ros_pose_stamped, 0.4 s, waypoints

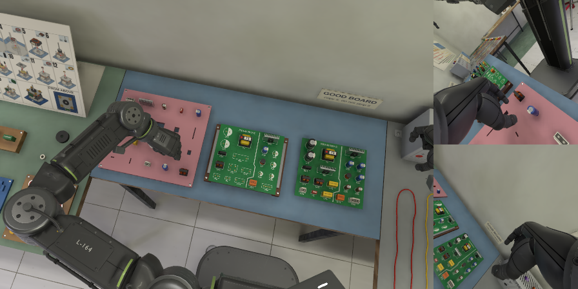R 439 -199 357, 0 0 -100, 97 26 0, 29, tips 13 10 104, 12 68 105, 6 37 63, -8 34 56, -18 32 50. L 400 338 78, 1 0 -100, 17 99 0, 14, tips 13 -20 105, 13 -58 105, 5 -36 62, -9 -35 55, -19 -33 48. Base. Camera 152 145 1009, 31 7 -95, 22 -98 0
right_pose: {position: {x: 0.4390, y: -0.1990, z: 0.3567}, orientation: {x: 0.609, y: 0.793, z: 0.000, w: 0.001}}
right_gripper: {position: 0.0295}
right_thumb: {thumb_x: 0.0125, thumb_y: 0.0102, thumb_z: 0.1043}
right_index: {index_x: 0.0121, index_y: 0.0680, index_z: 0.1051}
right_middle: {middle_x: 0.0055, middle_y: 0.0366, middle_z: 0.0626}
right_ring: {ring_x: -0.0081, ring_y: 0.0336, ring_z: 0.0556}
right_little: {little_x: -0.0178, little_y: 0.0325, little_z: 0.0501}
left_pose: {position: {x: 0.3999, y: 0.3378, z: 0.0781}, orientation: {x: 0.084, y: 0.996, z: -0.002, w: 0.003}}
left_gripper: {position: 0.0142}
left_thumb: {thumb_x: 0.0126, thumb_y: -0.0204, thumb_z: 0.1048}
left_index: {index_x: 0.0128, index_y: -0.0581, index_z: 0.1050}
left_middle: {middle_x: 0.0052, middle_y: -0.0362, middle_z: 0.0623}
left_ring: {ring_x: -0.0087, ring_y: -0.0345, ring_z: 0.0546}
left_little: {little_x: -0.0186, little_y: -0.0334, little_z: 0.0484}
base: {forward: 0.0000, left: 0.0000, turn_left: 0.000}

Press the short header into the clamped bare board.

right_pose: {position: {x: 0.4390, y: -0.1987, z: 0.3566}, orientation: {x: 0.610, y: 0.793, z: 0.000, w: 0.001}}
right_thumb: {thumb_x: 0.0125, thumb_y: 0.0103, thumb_z: 0.1043}
right_index: {index_x: 0.0121, index_y: 0.0684, index_z: 0.1051}
right_middle: {middle_x: 0.0055, middle_y: 0.0366, middle_z: 0.0623}
right_ring: {ring_x: -0.0082, ring_y: 0.0340, ring_z: 0.0551}
right_little: {little_x: -0.0176, little_y: 0.0325, little_z: 0.0503}
left_pose: {position: {x: 0.3735, y: 0.4088, z: 0.0444}, orientation: {x: 0.003, y: 1.000, z: 0.000, w: -0.002}}
left_thumb: {thumb_x: 0.0126, thumb_y: -0.0205, thumb_z: 0.1049}
left_index: {index_x: 0.0127, index_y: -0.0580, index_z: 0.1050}
left_middle: {middle_x: 0.0049, middle_y: -0.0362, middle_z: 0.0620}
left_ring: {ring_x: -0.0087, ring_y: -0.0337, ring_z: 0.0551}
left_little: {little_x: -0.0184, little_y: -0.0334, little_z: 0.0488}
base: {forward: 0.0000, left: 0.0001, turn_left: 0.000}
